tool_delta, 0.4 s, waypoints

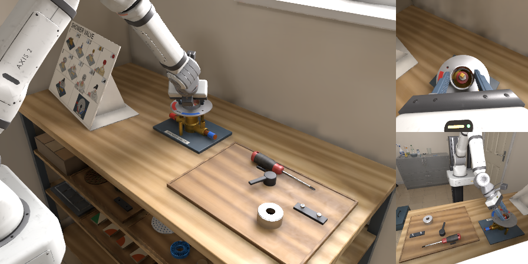R -26 519 1045, 7 71 70, 100 -1 -8, 58. Base. Camera 639, 0 52 85, 100 1 0

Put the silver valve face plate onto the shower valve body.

R496501506500499499490 B500500500
